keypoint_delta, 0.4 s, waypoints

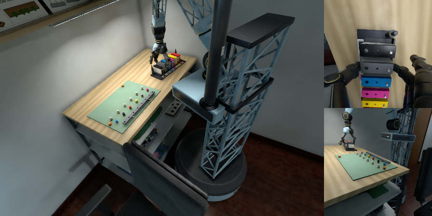R -68 706 1225, 0 100 -1, -76 0 65, 79, tips 0 -55 176, 30 95 176, 0 47 178, -30 102 174. Base. Camera 1606, -7 70 71, 100 9 0

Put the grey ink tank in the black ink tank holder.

R500501500490500509509500492t500499500i500500500m500501500r500501500 B500500500
